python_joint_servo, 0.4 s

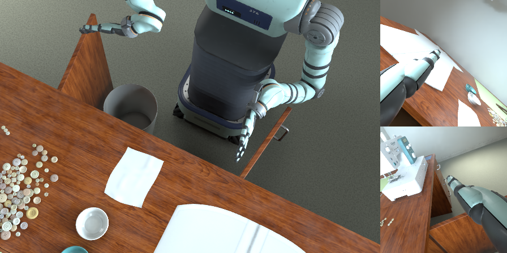R joints -20 139 34 142 101 -116 -97, 464 -357 932, 85 -21 -47, -34 -92 -20, 23, tips 47 87 62, 23 118 84, 3 127 88. L joints 18 18 -17 139 6 -59 129, 519 111 890, 63 -77 -6, -77 -63 4, 24, tips 47 -87 63, 22 -118 84, 3 -128 85. Torso joints 119. Camera 981 136 2067, -34 -10 -93, -43 90 6
right.servo_j([-0.358, 2.428, 0.597, 2.476, 1.769, -2.032, -1.696])
right.gripper.move(0.023)
right.move_thumb(0.047, 0.087, 0.062)
right.move_index(0.023, 0.118, 0.084)
right.move_middle(0.003, 0.127, 0.088)
left.servo_j([0.320, 0.321, -0.290, 2.427, 0.109, -1.033, 2.254])
left.gripper.move(0.024)
left.move_thumb(0.047, -0.087, 0.063)
left.move_index(0.022, -0.118, 0.084)
left.move_middle(0.003, -0.128, 0.085)
torso.move(0.119)

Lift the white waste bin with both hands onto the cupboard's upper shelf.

right.servo_j([-0.471, 2.152, 0.654, 2.388, 1.465, -1.718, -1.984])
right.move_index(0.023, 0.120, 0.082)
right.move_middle(0.003, 0.129, 0.085)
left.servo_j([0.246, 0.209, -0.398, 2.468, 0.196, -1.275, 2.320])
left.move_index(0.023, -0.120, 0.082)
left.move_middle(0.003, -0.128, 0.086)
